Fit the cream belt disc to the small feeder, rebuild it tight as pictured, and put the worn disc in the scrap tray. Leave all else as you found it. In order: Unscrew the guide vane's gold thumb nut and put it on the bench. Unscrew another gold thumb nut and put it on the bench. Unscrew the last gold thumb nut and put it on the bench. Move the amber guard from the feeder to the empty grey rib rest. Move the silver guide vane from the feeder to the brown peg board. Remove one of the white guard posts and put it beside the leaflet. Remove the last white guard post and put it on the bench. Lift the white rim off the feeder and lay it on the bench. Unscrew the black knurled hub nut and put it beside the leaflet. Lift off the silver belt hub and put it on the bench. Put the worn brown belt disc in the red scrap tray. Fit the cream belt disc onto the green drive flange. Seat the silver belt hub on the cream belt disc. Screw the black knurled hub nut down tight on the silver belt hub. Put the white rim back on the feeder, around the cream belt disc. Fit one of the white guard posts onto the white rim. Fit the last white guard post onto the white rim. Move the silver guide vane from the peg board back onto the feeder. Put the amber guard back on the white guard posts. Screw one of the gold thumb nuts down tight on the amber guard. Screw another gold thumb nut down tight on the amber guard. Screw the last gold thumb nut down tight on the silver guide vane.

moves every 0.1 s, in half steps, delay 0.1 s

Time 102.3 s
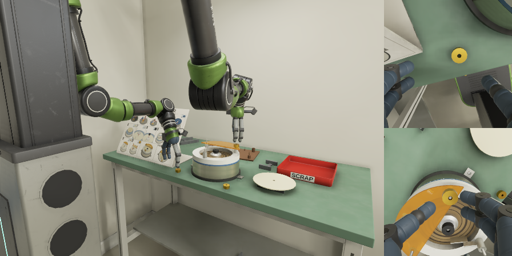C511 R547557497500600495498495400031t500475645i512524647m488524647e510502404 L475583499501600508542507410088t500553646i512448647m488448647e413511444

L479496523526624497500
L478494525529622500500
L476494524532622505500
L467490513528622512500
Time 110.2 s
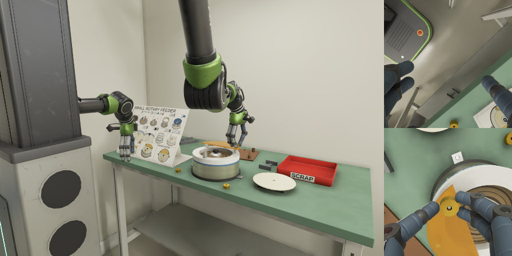C511 R548564496496600497417495444021t500480645i512518647m488518647e507502406 L430572490500600500501500600088t500553646i512448647m488448647e383504401

R499498496501638498500t500497500i500504500m500504500
R501496496499642498500
R501498496499644498500
R499498496498644499500
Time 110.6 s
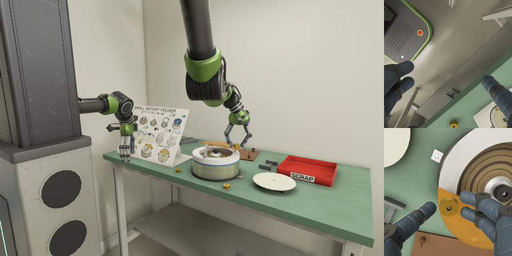C511 R548564496495600501402495519030t500476645i512523646m488523646e507497415 L430572490500600500501500600088t500553646i512448647m488448647e383504401

R497498495498644499500
R497496495498642501500
R497496495498642501500
R498496493498644501500
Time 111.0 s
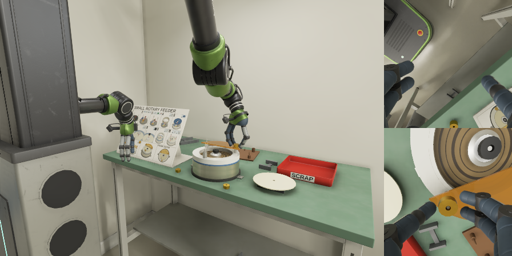C511 R547564496497600505448494585030t500476645i512523646m488523646e512486427 L430572490500600500501500600088t500553646i512448647m488448647e383504400

R498496493498644501500
R497496495499644502500
R497496495499644502500
R495496496499644502500
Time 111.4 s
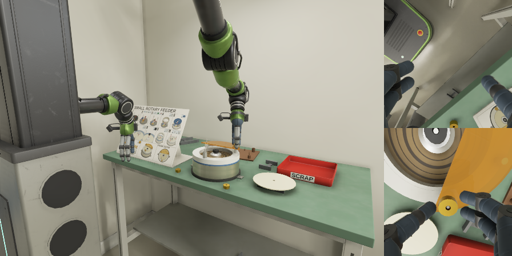C511 R547564496502600505528495596030t500476645i512523646m488523646e520475435 L430572490500600500501500600088t500553646i512448647m488448647e383504400

R497496497501644502500
R497498497501644502500
R496498499501644502500
R498498499501644502500
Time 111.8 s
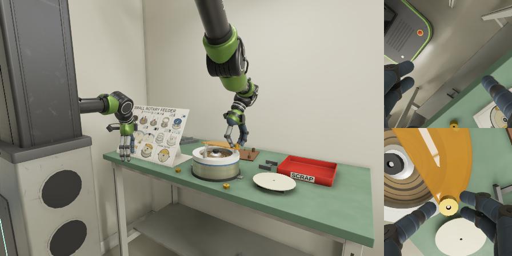C511 R547564496505600502590494544030t500476645i512523646m488523646e523480430 L430572490500600500501500600088t500553646i512448647m488448647e383504400

R498500501504644501500
R500500500504644501500
R498498501504644501500
R500498500504644501500
